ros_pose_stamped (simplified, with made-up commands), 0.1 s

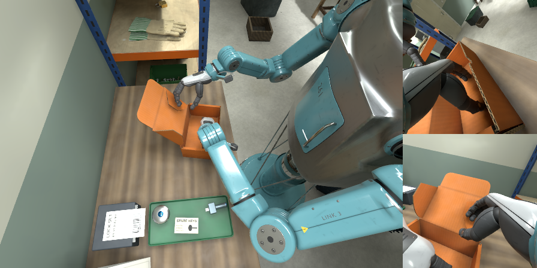R 545 -57 127, 21 55 -81, 97 -1 24, 33, tips 15 22 124, 21 71 125, 4 69 124. L 463 9 18, 15 0 -99, -10 100 -2, 72, tips 13 -4 124, 20 -90 126, 4 -92 126. Base. Camera 449 376 684, 4 -49 -87, -99 -12 2
right_pose: {position: {x: 0.5454, y: -0.0569, z: 0.1266}, orientation: {x: -0.650, y: -0.693, z: -0.287, w: 0.120}}
right_gripper: {position: 0.0331}
right_thumb: {thumb_x: 0.0154, thumb_y: 0.0219, thumb_z: 0.1240}
right_index: {index_x: 0.0213, index_y: 0.0713, index_z: 0.1249}
right_middle: {middle_x: 0.0044, middle_y: 0.0686, middle_z: 0.1244}
left_pose: {position: {x: 0.4628, y: 0.0092, z: 0.0176}, orientation: {x: -0.049, y: 0.996, z: -0.005, w: 0.073}}
left_gripper: {position: 0.0720}
left_thumb: {thumb_x: 0.0135, thumb_y: -0.0040, thumb_z: 0.1243}
left_index: {index_x: 0.0205, index_y: -0.0903, index_z: 0.1258}
left_middle: {middle_x: 0.0044, middle_y: -0.0917, middle_z: 0.1256}
base: {forward: 0.0000, left: 0.0000, turn_left: 0.000}

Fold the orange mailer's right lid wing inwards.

right_pose: {position: {x: 0.5281, y: -0.0561, z: 0.1442}, orientation: {x: -0.654, y: -0.694, z: -0.276, w: 0.123}}
right_gripper: {position: 0.0353}
right_thumb: {thumb_x: 0.0155, thumb_y: 0.0218, thumb_z: 0.1240}
right_index: {index_x: 0.0213, index_y: 0.0716, index_z: 0.1249}
right_middle: {middle_x: 0.0042, middle_y: 0.0728, middle_z: 0.1255}
left_pose: {position: {x: 0.4616, y: 0.0118, z: 0.0093}, orientation: {x: -0.048, y: 0.996, z: -0.005, w: 0.069}}
left_gripper: {position: 0.0737}
left_thumb: {thumb_x: 0.0155, thumb_y: -0.0025, thumb_z: 0.1245}
left_index: {index_x: 0.0212, index_y: -0.0914, index_z: 0.1258}
left_middle: {middle_x: 0.0044, middle_y: -0.0911, middle_z: 0.1256}
base: {forward: 0.0001, left: 0.0002, turn_left: 0.000}
